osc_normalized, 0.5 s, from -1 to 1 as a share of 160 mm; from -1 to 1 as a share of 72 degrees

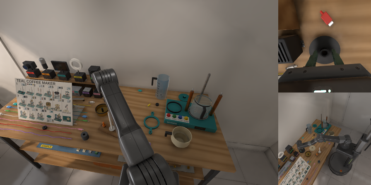R 700 384 28, 0 0 -100, 0 -100 0, 46. Base. Camera -83 16 780, 76 11 -64, 15 -99 0

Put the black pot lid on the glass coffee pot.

[0.001, -0.003, -0.012, 0.000, 0.000, 0.000, 0.89, 0.000, 0.000, 0.000]
